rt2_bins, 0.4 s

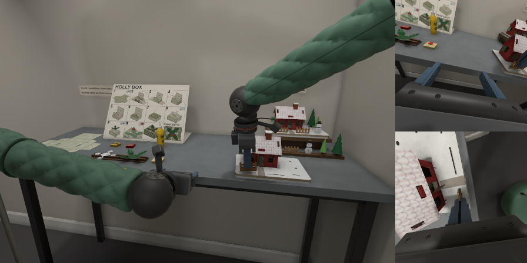R 613 -451 48, 17 -10 -98, -99 -2 -17, 2. L 518 -248 37, 97 1 -26, 1 -100 0, 92. Base. Camera -32 -415 334, 94 19 -28, 20 -98 0

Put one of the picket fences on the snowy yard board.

0 125 130 125 128 128 128 254 128 128 128 128 128 128 41 128 128 128
